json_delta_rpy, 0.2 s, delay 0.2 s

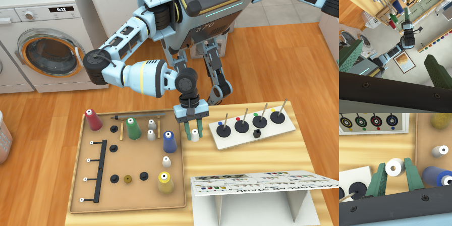R 535 -337 137, 49 -12 -87, -21 -98 1, 31. L 616 184 317, -27 -89 -38, 50 -46 73, 110. Base. Camera 954 -587 1008, -52 20 -83, 44 89 -6

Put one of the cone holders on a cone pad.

{"right": {"position": {"x": -14.8, "y": 43.4, "z": 11.0}, "grip": 0.00}}
